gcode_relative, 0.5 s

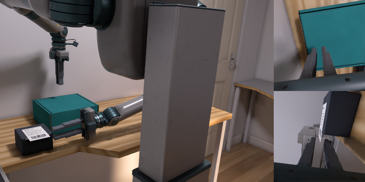R 345 170 81, 6 100 -8, 0 -8 -100, 26. L 665 -2 198, 0 0 -100, -100 5 0, 14. Base. Camera -571 583 547, 71 -65 -27, -66 -75 6

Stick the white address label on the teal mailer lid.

T1 G91 G1 X2.9 Y41.0 Z-4.1
T2 G91 G1 X0.0 Y0.4 Z0.0
